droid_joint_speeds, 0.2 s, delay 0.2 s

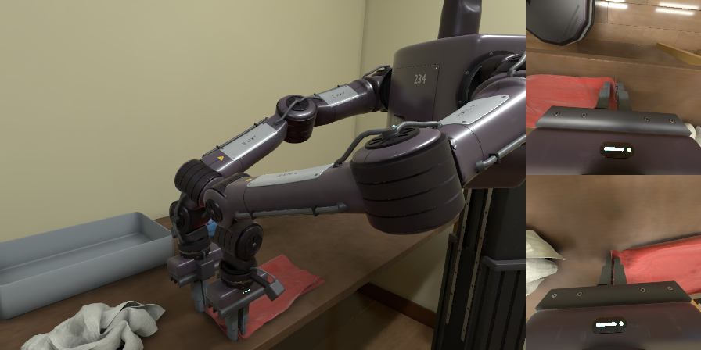R joints 78 -16 -127 25 -65 28 14, 564 19 815, -9 3 -100, -80 -59 5, 3. L joints 71 30 -96 82 -67 -11 87, 491 108 815, 1 -10 -99, 80 60 -5, 12. Torso joints 773. Base. Camera 510 679 1271, -11 -96 -25, -99 11 2

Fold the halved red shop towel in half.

[0.00, -0.01, -0.01, -0.01, 0.00, 0.01, 0.00, 0.93, 0.00, 0.00, 0.00, -0.01, 0.01, 0.00, -0.01, 0.94, 0.001, 0.000, 0.000, 0.00]
